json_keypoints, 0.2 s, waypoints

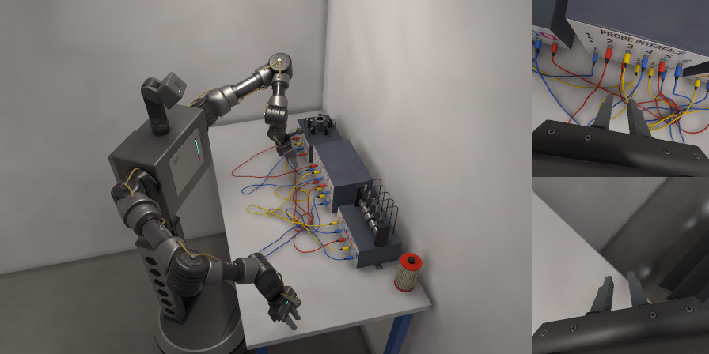R 652 -308 91, 46 -2 -89, -5 -100 0, 26. L 431 376 190, 31 19 -93, 54 -84 0, 26. Base. Camera 869 -997 1413, -29 68 -67, 93 35 -4
{"right": {"points": [597.2, -305.9, 198.3, 652.9, -285.4, 91.5, 650.8, -331.1, 91.5]}, "left": {"points": [394.0, 352.5, 302.2, 443.3, 356.5, 190.4, 418.7, 395.0, 190.3]}, "base": [0.0, 0.0, 0.000]}

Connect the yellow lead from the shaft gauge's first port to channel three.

{"done": true}
